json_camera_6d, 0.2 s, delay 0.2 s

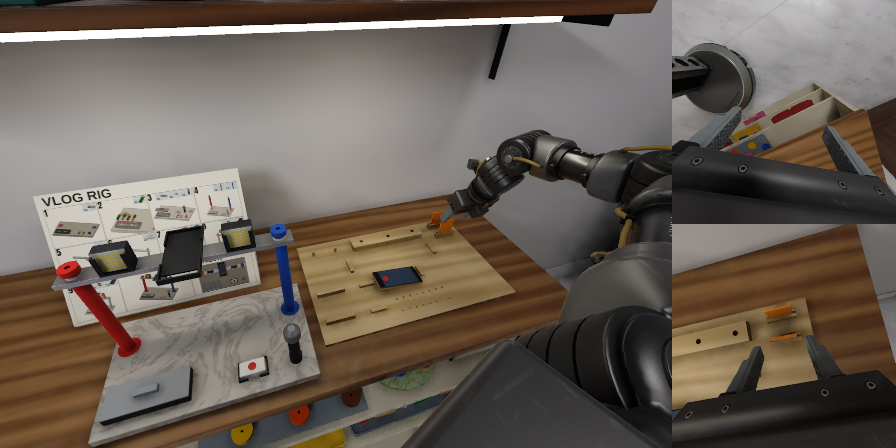R 339 -23 868, -14 42 90, 96 -18 23, 58. L -511 365 157, 0 79 62, -91 -26 33, 110. Base. Head -38 38. Camera 619, 0 -78 -62
{"right": {"position": [0.339, -0.023, 0.868], "rotation": [-0.258, -0.890, 0.375, 0.957, -0.181, 0.228], "gripper": 0.058}, "left": {"position": [-0.511, 0.365, 0.157], "rotation": [-0.415, 0.563, -0.714, -0.910, -0.257, 0.327], "gripper": 0.110}, "base": [0.000, 0.000, 0.000], "head": [-0.670, 0.669]}

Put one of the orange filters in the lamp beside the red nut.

{"right": {"position": [0.339, -0.021, 0.887], "rotation": [-0.273, -0.888, 0.371, 0.951, -0.191, 0.241], "gripper": 0.058}, "left": {"position": [-0.511, 0.364, 0.157], "rotation": [-0.415, 0.563, -0.714, -0.910, -0.257, 0.327], "gripper": 0.110}, "base": [0.000, 0.000, 0.000], "head": [-0.670, 0.669]}
